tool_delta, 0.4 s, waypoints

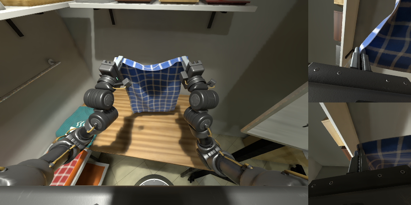R 132 219 445, -20 -23 95, 0 97 24, 2. L -149 219 448, 21 -23 95, 0 97 24, 2. Base. Head 0 49. Camera 807, 0 75 66, 100 0 0

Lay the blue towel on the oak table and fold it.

R501501500500500500498 L499501501500500500498 B412500505
